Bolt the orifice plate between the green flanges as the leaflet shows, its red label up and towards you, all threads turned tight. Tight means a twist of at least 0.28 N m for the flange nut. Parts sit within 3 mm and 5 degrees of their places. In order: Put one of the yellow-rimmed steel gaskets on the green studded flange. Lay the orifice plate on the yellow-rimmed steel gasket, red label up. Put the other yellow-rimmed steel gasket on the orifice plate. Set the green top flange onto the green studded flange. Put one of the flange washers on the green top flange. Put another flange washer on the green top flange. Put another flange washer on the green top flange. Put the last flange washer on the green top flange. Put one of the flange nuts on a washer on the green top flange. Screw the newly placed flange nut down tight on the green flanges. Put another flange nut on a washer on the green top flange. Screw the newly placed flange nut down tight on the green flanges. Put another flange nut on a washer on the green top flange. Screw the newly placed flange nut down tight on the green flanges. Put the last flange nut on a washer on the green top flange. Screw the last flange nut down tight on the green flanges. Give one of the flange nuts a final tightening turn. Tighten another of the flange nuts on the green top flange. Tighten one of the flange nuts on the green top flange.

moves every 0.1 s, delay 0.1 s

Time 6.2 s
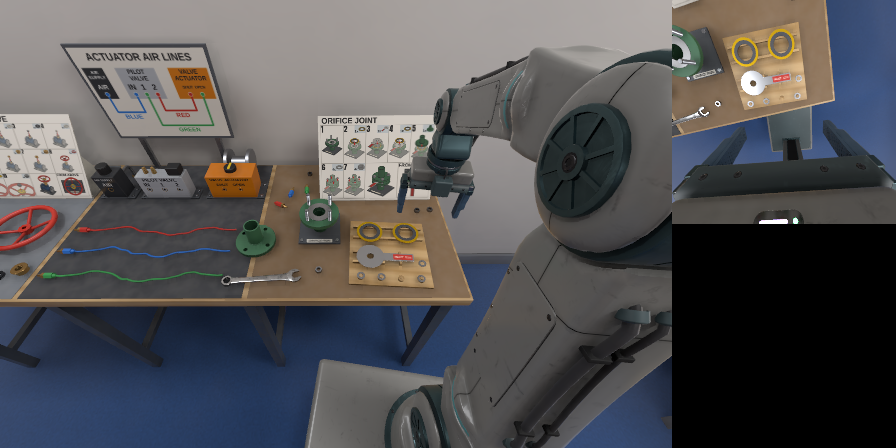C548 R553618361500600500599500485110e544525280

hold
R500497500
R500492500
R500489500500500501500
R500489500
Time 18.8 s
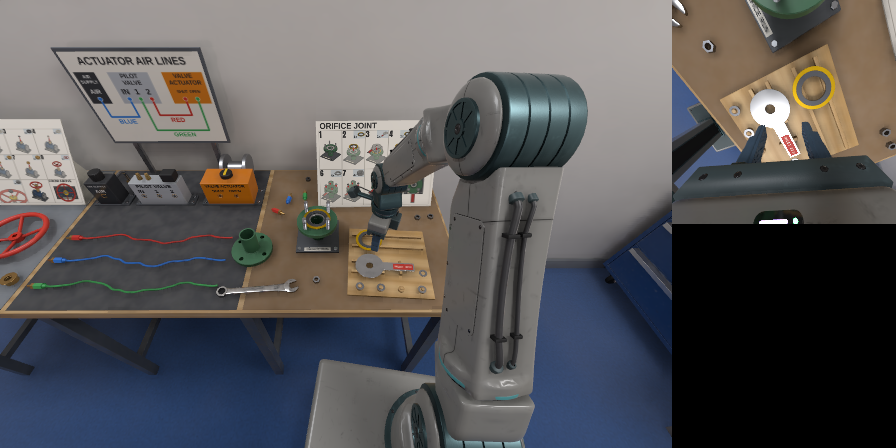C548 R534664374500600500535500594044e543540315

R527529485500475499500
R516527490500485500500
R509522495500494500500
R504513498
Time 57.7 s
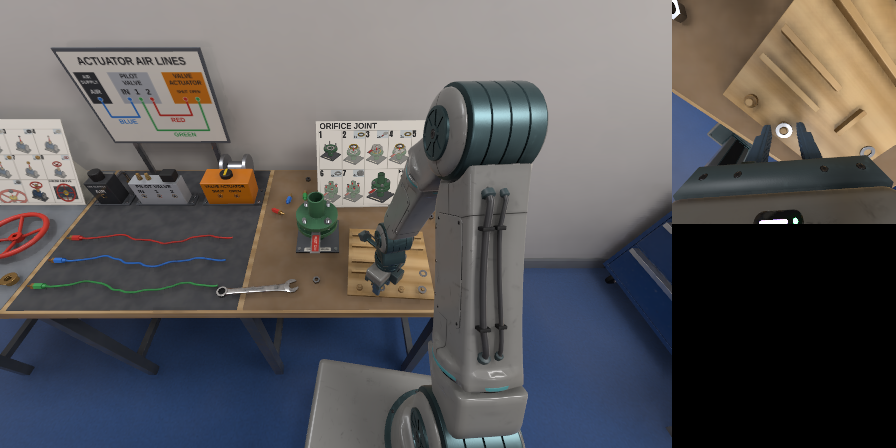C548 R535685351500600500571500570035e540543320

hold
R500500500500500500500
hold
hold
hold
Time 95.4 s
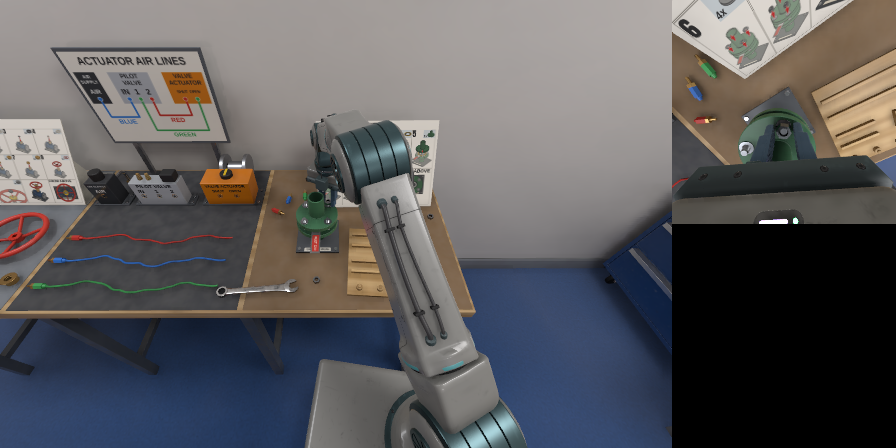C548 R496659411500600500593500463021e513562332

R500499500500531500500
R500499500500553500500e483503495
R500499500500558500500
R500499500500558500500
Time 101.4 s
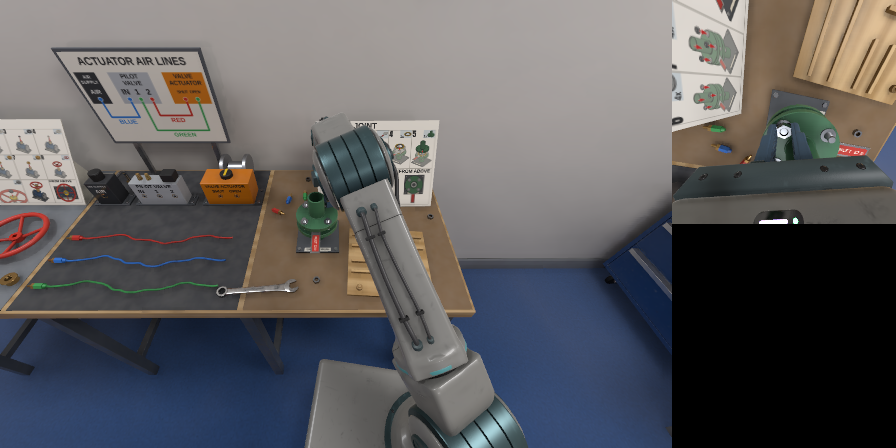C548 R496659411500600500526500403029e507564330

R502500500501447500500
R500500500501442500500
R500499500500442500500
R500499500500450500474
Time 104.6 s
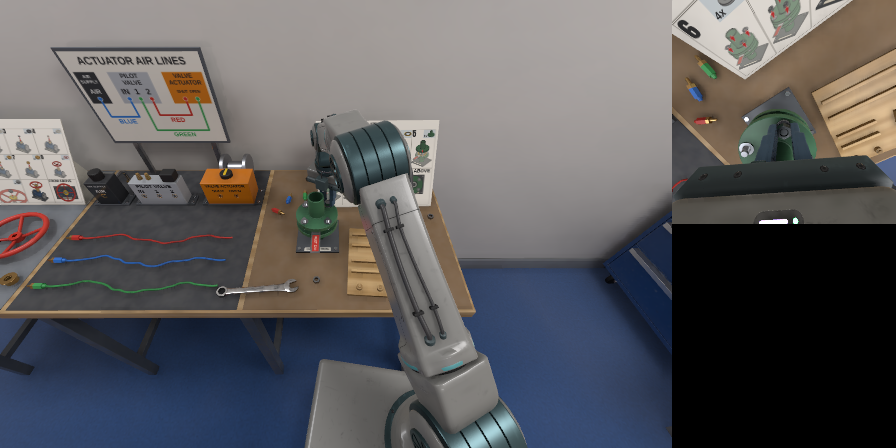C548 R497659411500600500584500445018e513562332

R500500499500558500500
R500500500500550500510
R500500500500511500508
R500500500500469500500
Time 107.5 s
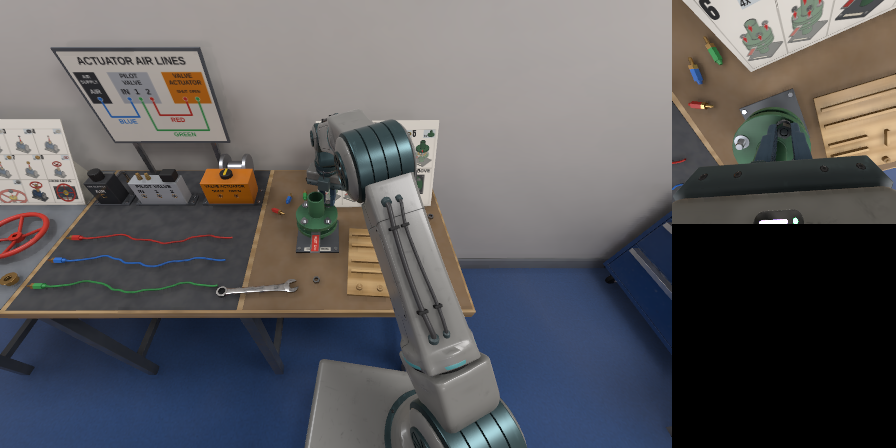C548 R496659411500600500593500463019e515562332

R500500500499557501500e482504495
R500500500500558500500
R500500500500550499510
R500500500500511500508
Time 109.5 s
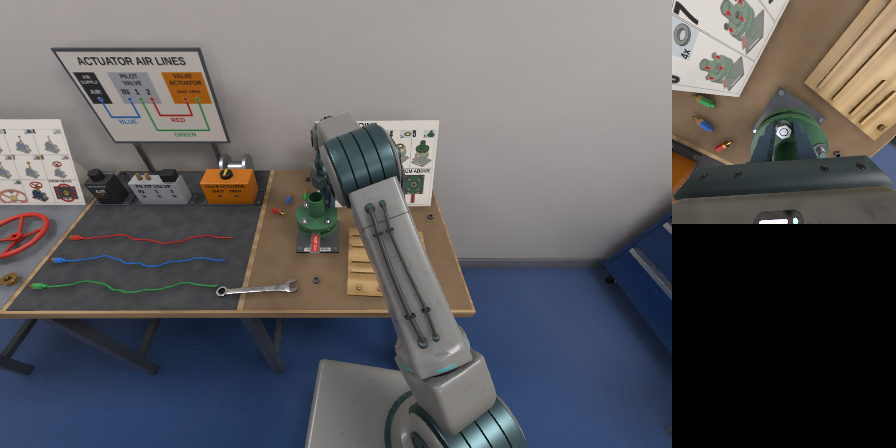C548 R496659411500600500571500429026e510563331

R500500500500450500474
R500500500500489500500
R500500500500531500500
R500500500499553500500
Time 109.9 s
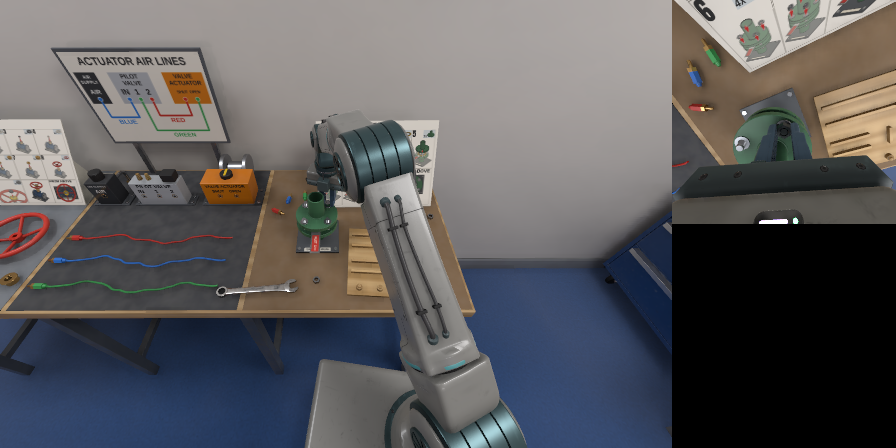C548 R496659411500600500593500463018e514562333

R500500500499558500500
R500500500500558500500e481505494
R501500500500550500510
R501500500500511500508
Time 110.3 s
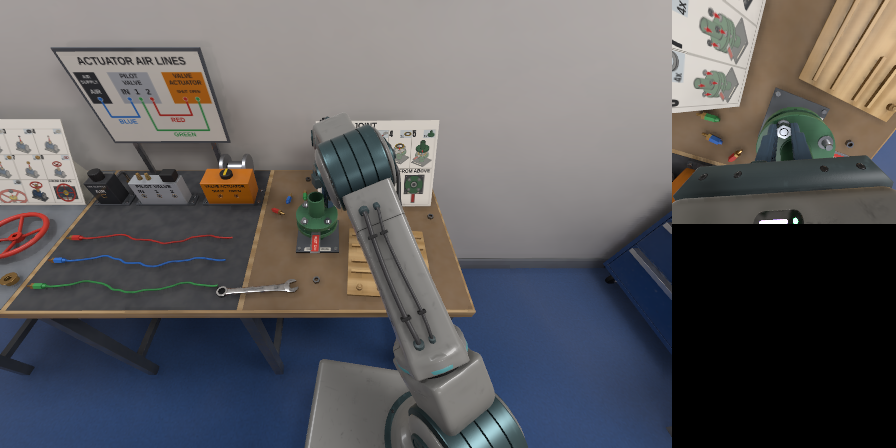C548 R496659411500600500536500407018e508563331

R501500500500469500500
R500499500501447500500
R500499500501442500500
R500500500500442500500
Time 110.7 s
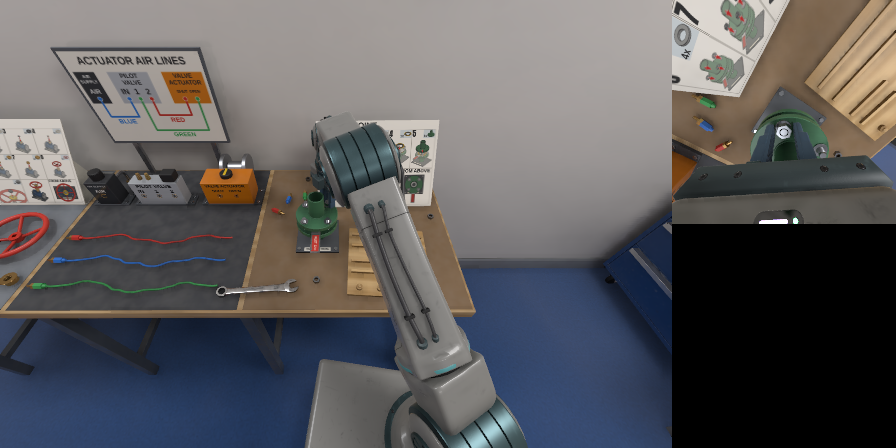C548 R496659411500600500571501429026e510563331

R501500500500450500474
R500500500500489500500
R500500499500531500500
R500500499500553500500
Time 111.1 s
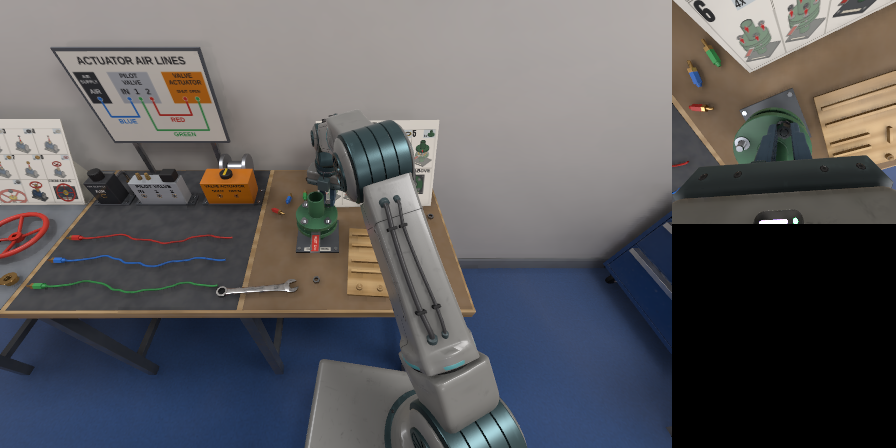C548 R496659411500600500593500462018e514562332

R500500499499558500500
R500500499499558500500
R500500500499550500510
R500500500500511500508
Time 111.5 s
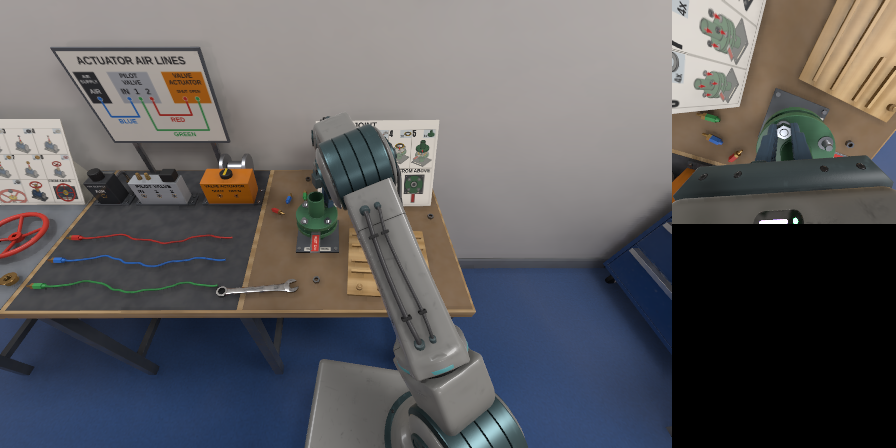C548 R497659411500600500536500407018e508563331

R500500500500469500500
R501499500500447500500
R501500500501442500500
R500500500501442500500
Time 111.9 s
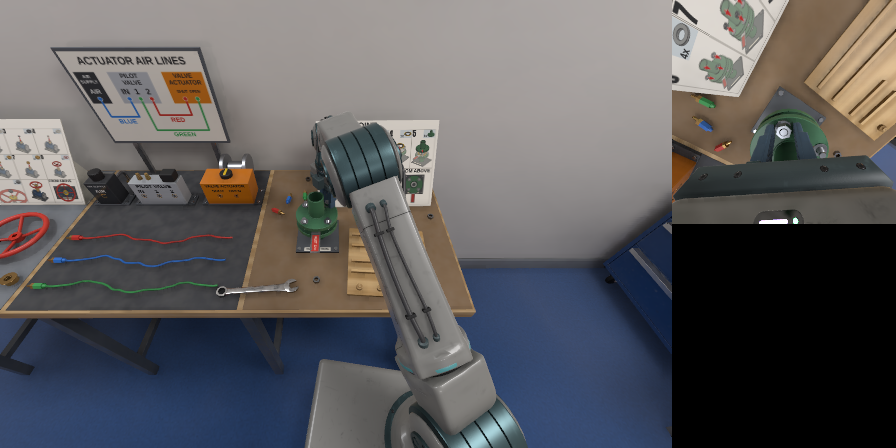C548 R496659411500600500571500429026e510563331

R500499500500450500474
R500499500500489500500
R500500500500531500500e488501496
R500500500500553500500
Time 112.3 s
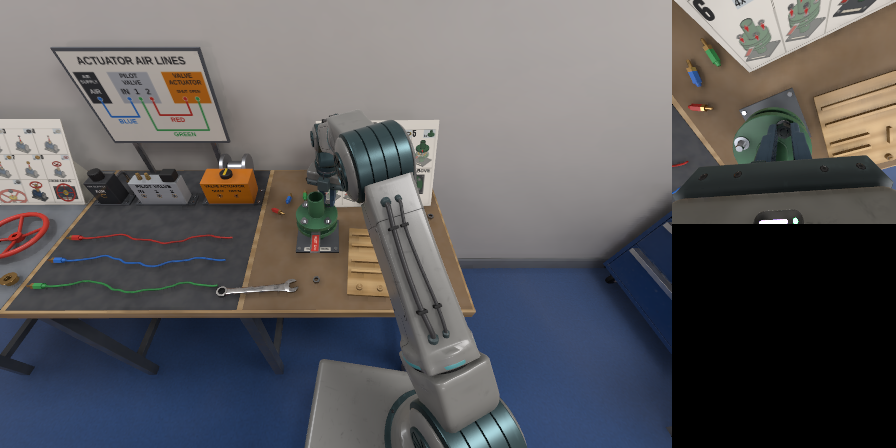C548 R496659411500600500593500463018e515562333

R500500500500558500500
R500500500500558500500
R500500500499550500510
R500500500500512500508
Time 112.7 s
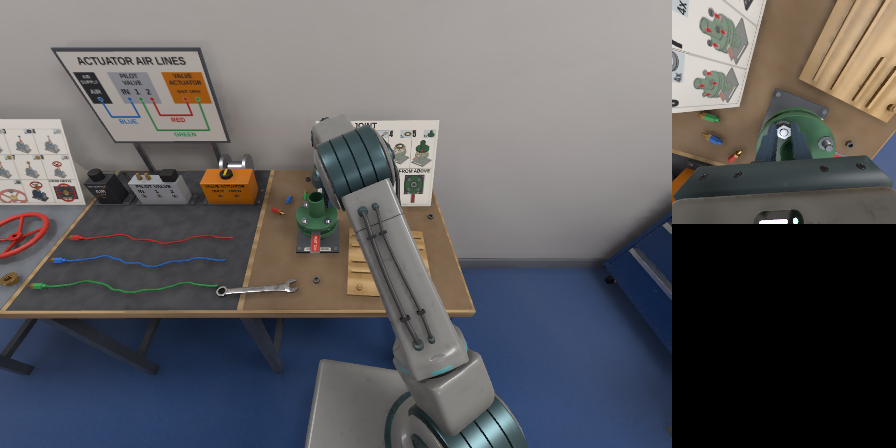C548 R496659411500600500536500407018e508564331

R500500500500469500500
R501499500501447500500
R501499500501442500500
R500500500500442500500
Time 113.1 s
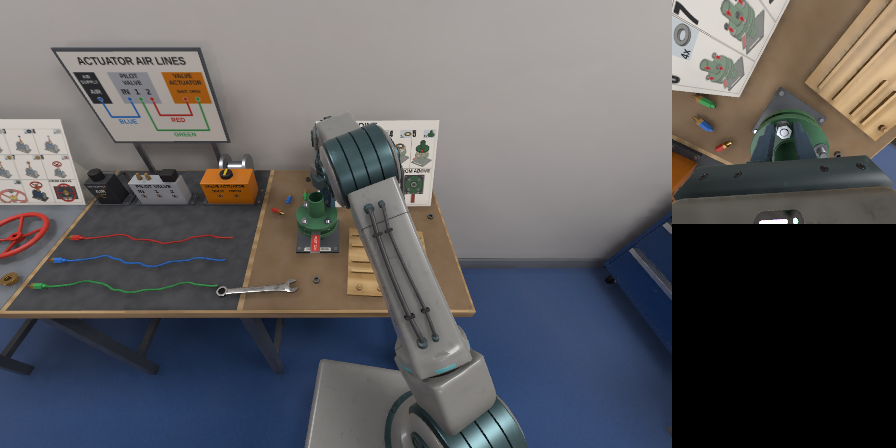C548 R496659411500600501570501429026e510563331

R500500500500446500500
R501500500500465500500
hold
hold
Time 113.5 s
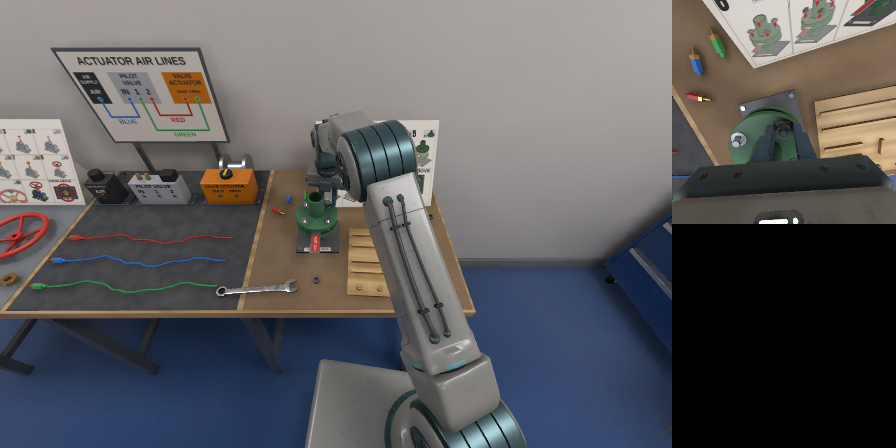C548 R497659411500600500599500484026e515562333

hold
R500500500500523500474
R500500500500546500500
R499500500500557500500
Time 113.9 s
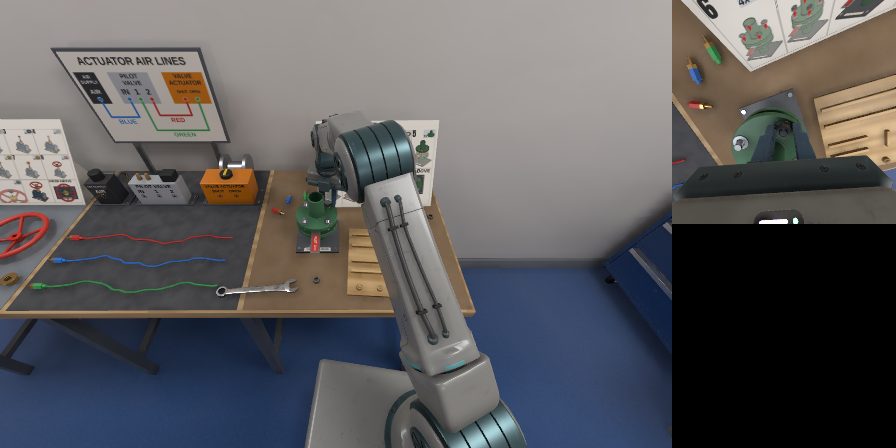C548 R496659411500600500593500464019e514562333

R500500500499558500500
R500500500499558500500
R500500500500550500508
R500500500500512500500
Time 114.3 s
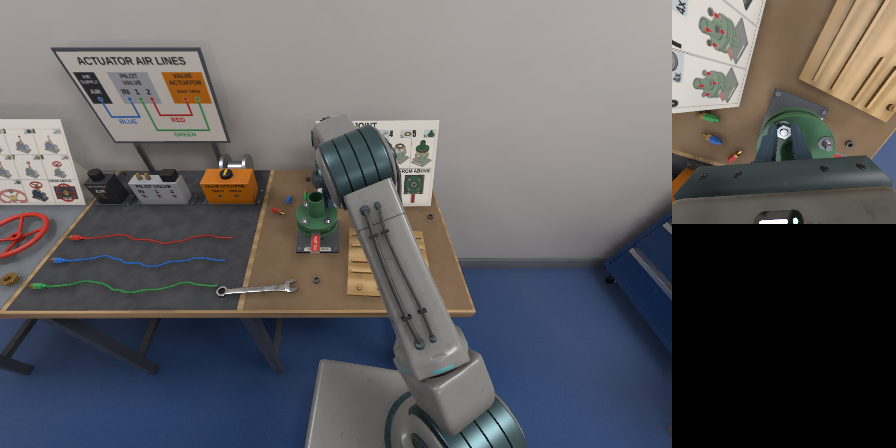C548 R496659411500600500536500407018e508564331

R500500500500469500500
R502499500501447500500e511497503
R501499500501442500500
R500500499500442500500
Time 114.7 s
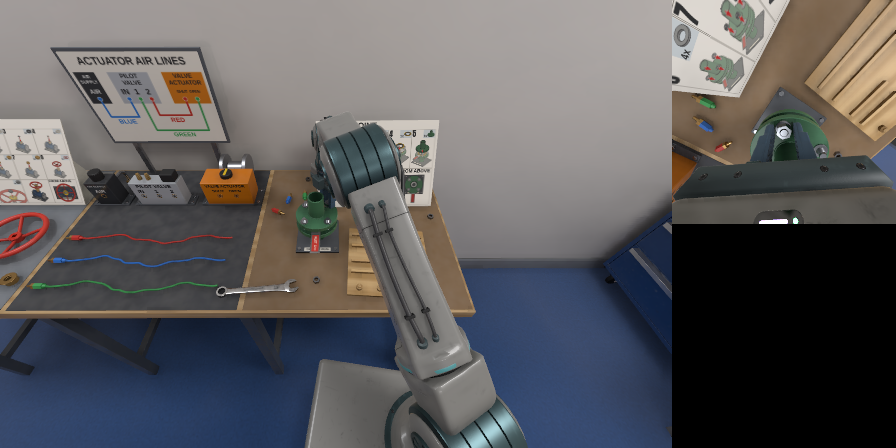C548 R497659411500600500571500429026e510563331

R500500500500450500474
R500500500500489500500
R500500500500531500500
R500500500500553500500
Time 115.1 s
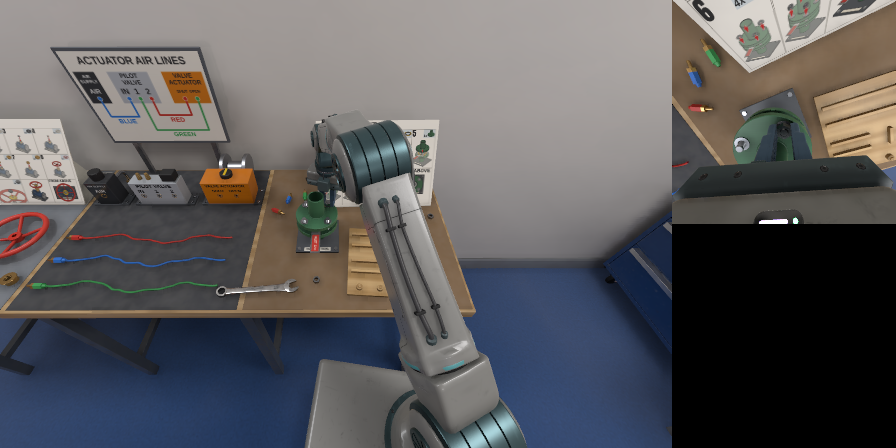C548 R496659411500600500593500462019e514562332

R500500500499558500500
R500500500499558500500
R500500500500550500510
R500500500500511499508
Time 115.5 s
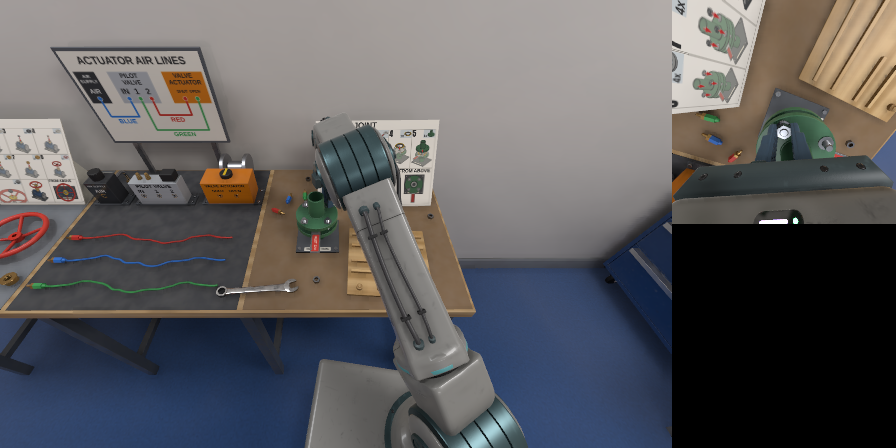C548 R496659411499600500536500407018e508564331

R501500500500469499500
R501500500500447500500
R501499500500442500500
R500499500500442500500
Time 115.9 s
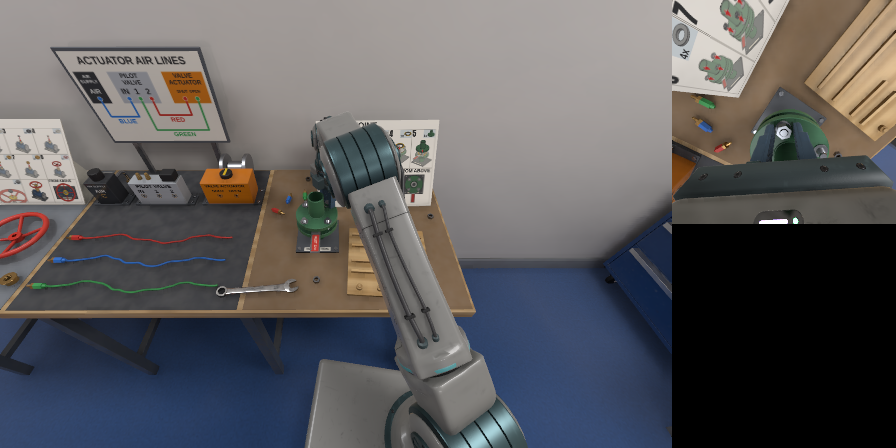C548 R497659411500600500571500429026e510563331

R500500500500450500474
R500500500500489500500
R500500499500531500500
R500500499500553500500
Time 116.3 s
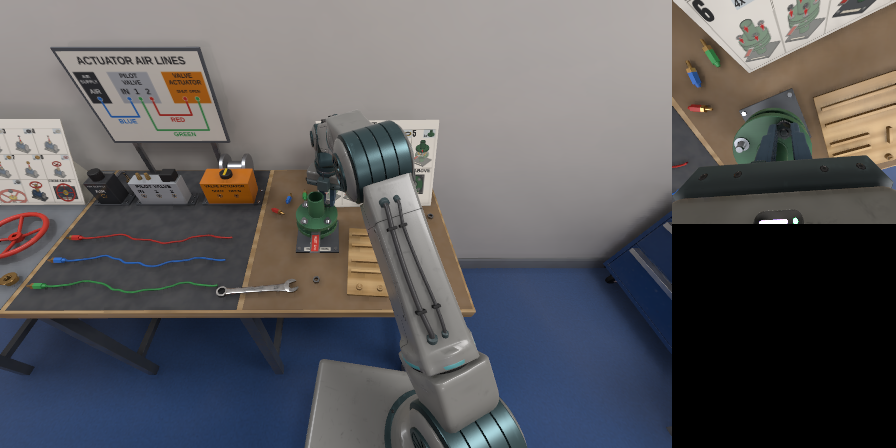C548 R496659411500600500593500462018e514562333

R500500499500558500500
R500500499500558500500e482504495
R500500500500550500510
R500500500500511500508
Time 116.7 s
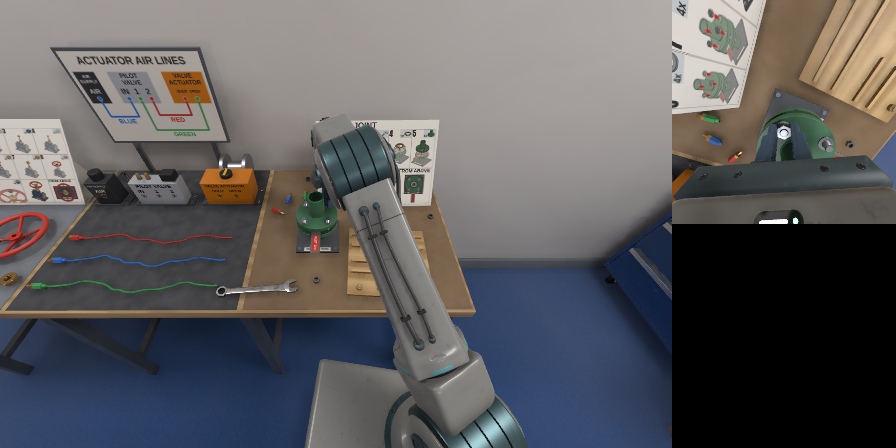C548 R497659411500600500536500407018e508564331

R500500500500469500500
R501499500500447500500
R501499500500442500500
R500500500500442500500
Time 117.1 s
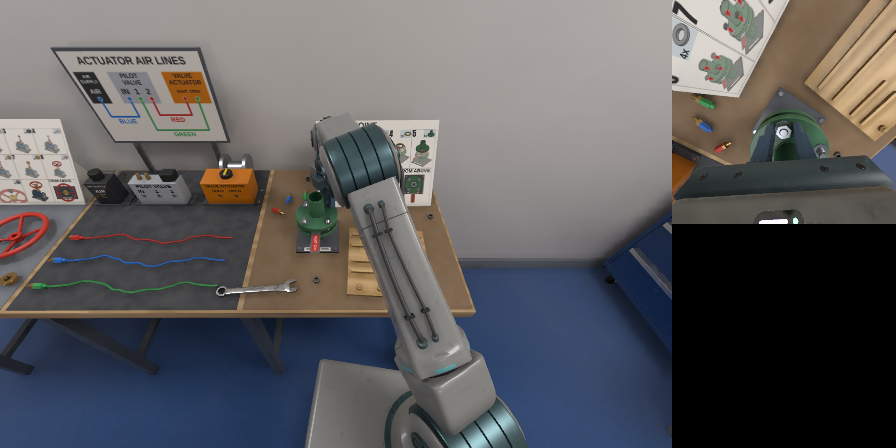C548 R496659411500600500571500429026e510563331

R500500500500450500474
R500500500500489500500
R500500500500531500500
R500500500500553500500
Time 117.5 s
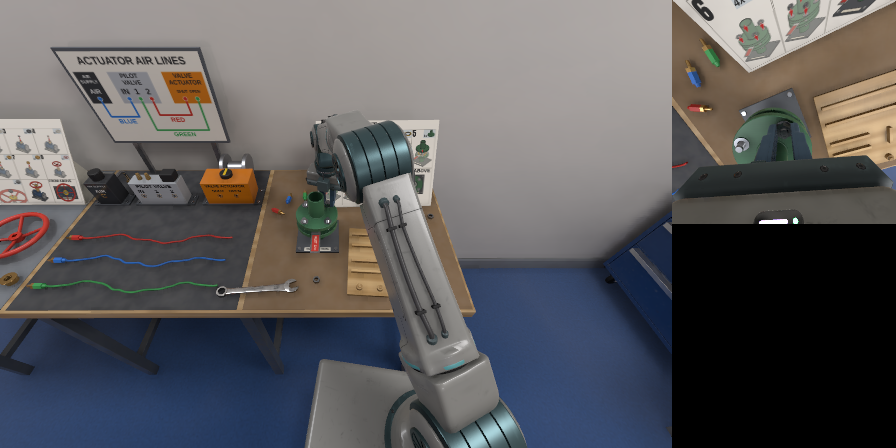C548 R496660411500600500593500462018e514562333

R500500500500558500500
R500500500500558500500
R500500500500550500510
R500500500500511500508
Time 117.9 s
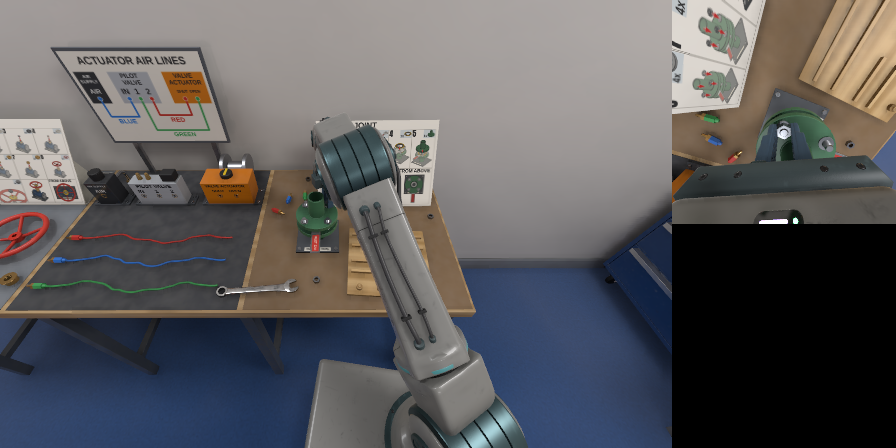C548 R496660411500600500536500407018e508564331

R500500500500469500500e505498502
R501499500500447500500
R500499500501442500500
R500500500501442500500
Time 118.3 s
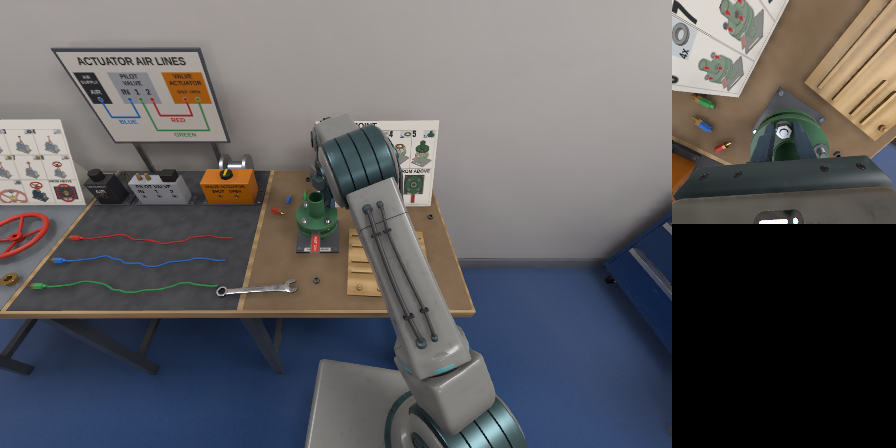C548 R496660411500600500571500429026e509564331

R501500500500450500474
R501500500500488500500
R500500500500531500500
R500500500499554500500
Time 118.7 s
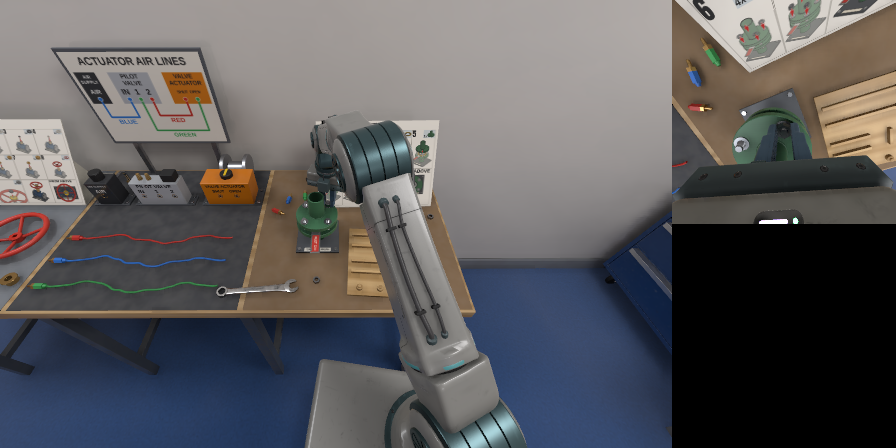C548 R496660411500600500593500463018e514562333

R500500500499558500500
R500500500500558500500
R500500500500550500510
R500500500500511500508
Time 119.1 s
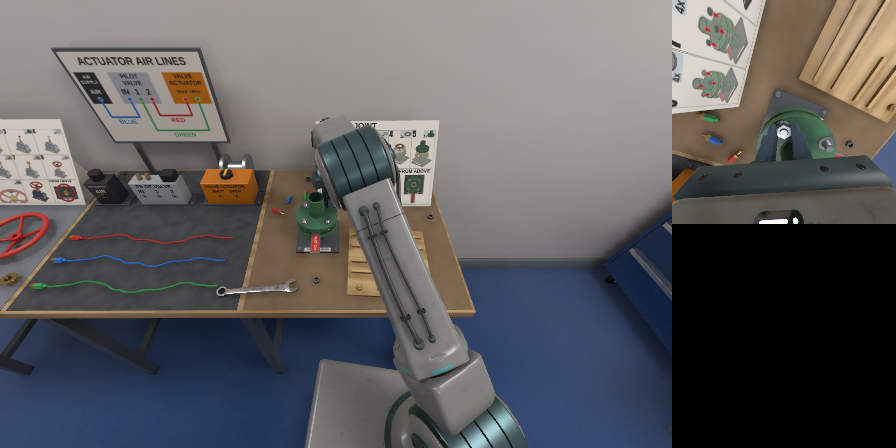C548 R496660411500600500536500407018e508564331

R500500500500469500500
R501499500501447500500
R501499500501442500500
R500500500500442500500
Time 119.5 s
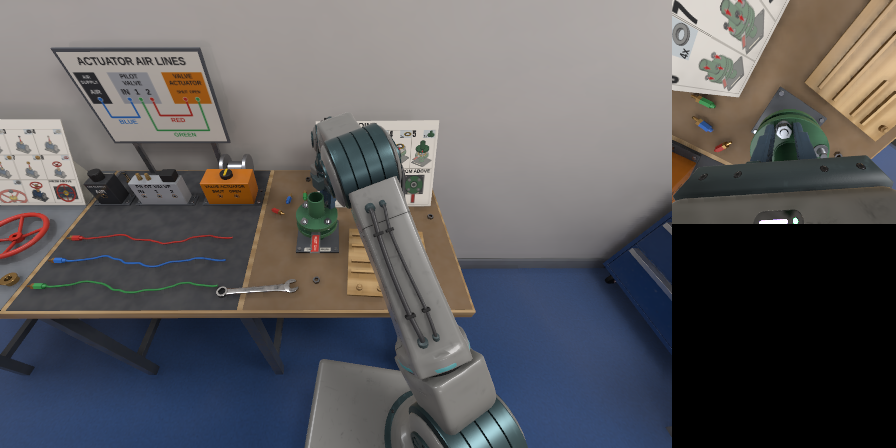C548 R496660411500600500571500429026e510563331

R500500500500446500500
R500500500500466500500e505500501
R500499499500487500500
hold
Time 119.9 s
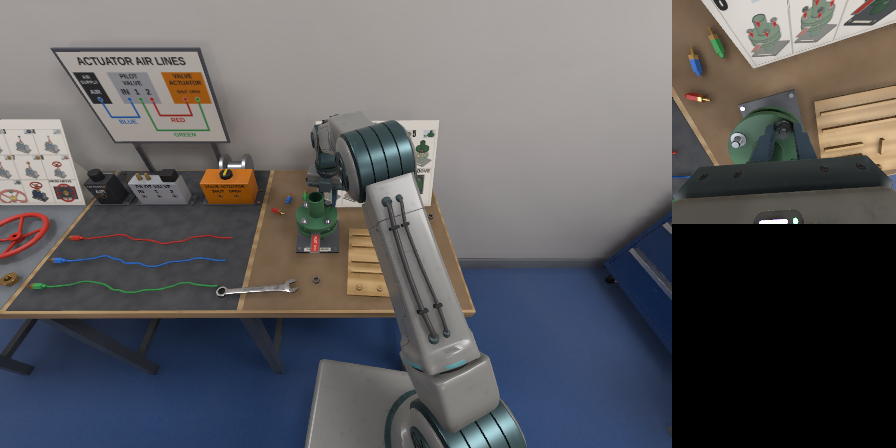C548 R496660411500600500599500483026e515562333

hold
hold
R501500500
hold
hold
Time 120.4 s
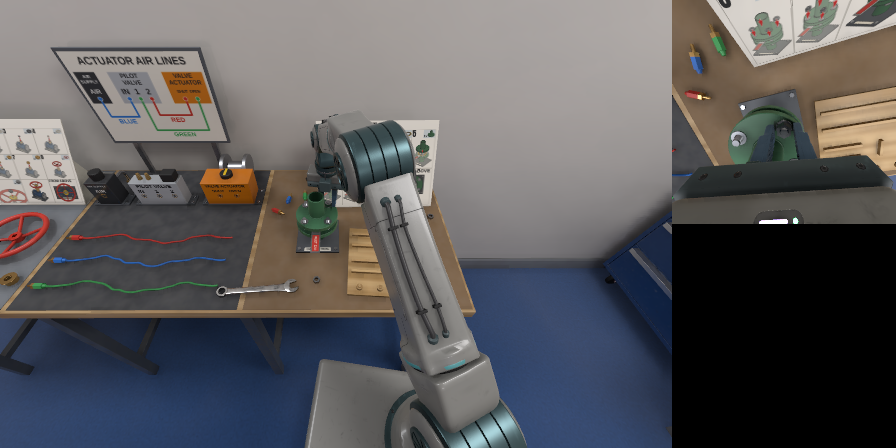C548 R496660411500600500599500484026e515562333

R501500500
hold
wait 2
R500500500500523500474
R500500500500546500500
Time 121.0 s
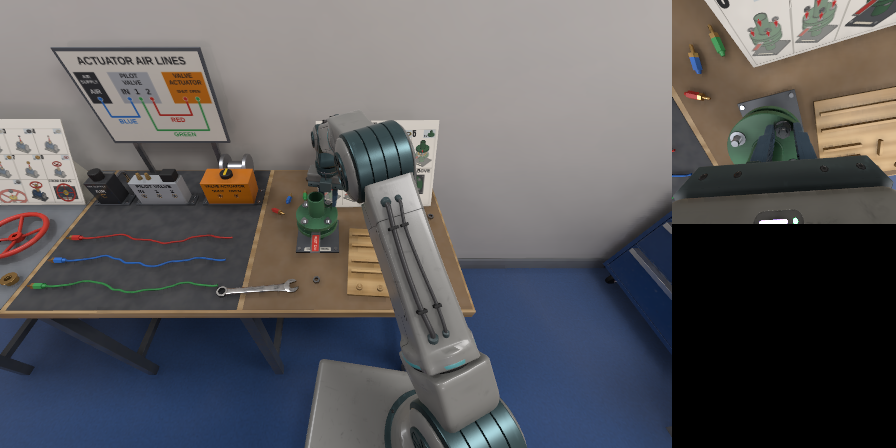C548 R497660411500600500598500481026e515562333

R501500500500557499500
R501500500500558500500
R501500500499558500500
R501500500499550500510
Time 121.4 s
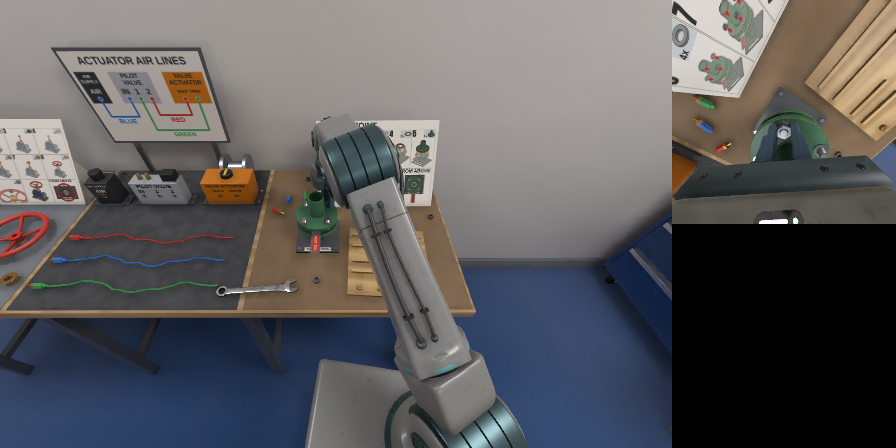C548 R497660411500600500554500416018e509563331

R501500500500511500508
R500500500500469500500
R500499500501447500500
R500499500501442500500
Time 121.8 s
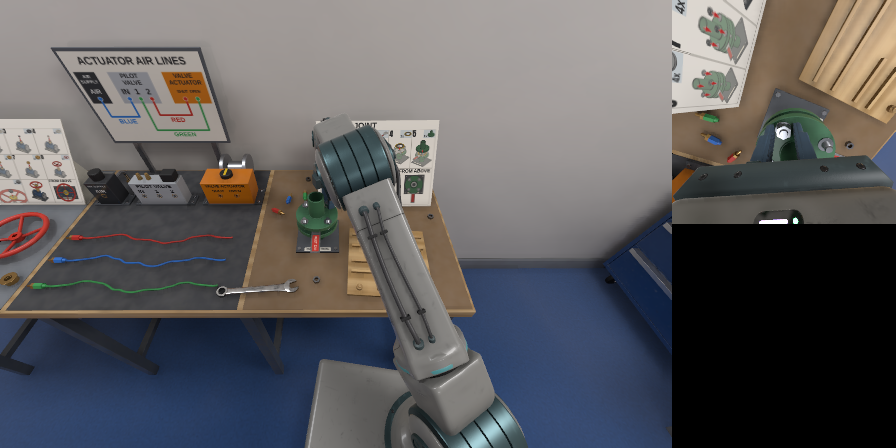C548 R497660411500600500554500416026e508564331

R500500500501442500500
R500500500500450500474
R500500500500488500500
R501500499500530499500
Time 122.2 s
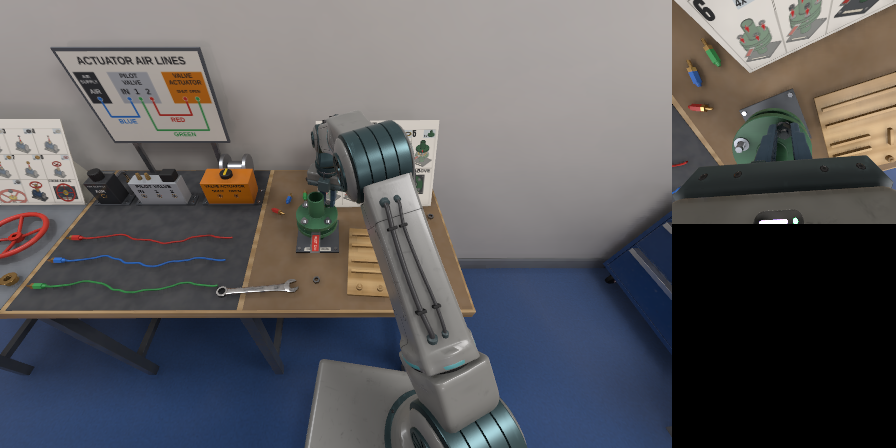C548 R496660411500600500596500474019e514562333

R501500499499554499500
R501500499499559500500
R501500499499559500500
R500500500500550500510
